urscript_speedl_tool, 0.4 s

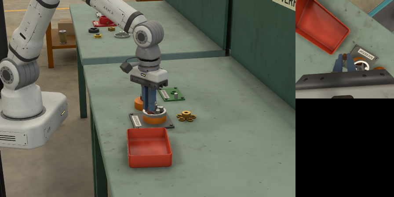R 2 581 1376, 0 100 0, -73 0 68, 11. Camera 680, 0 37 93, 100 0 0

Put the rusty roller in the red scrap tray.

speedl(in_tool([0.150, -0.142, 0.032, 0.00, 0.00, 0.00]), a=5)
rq_move(254)
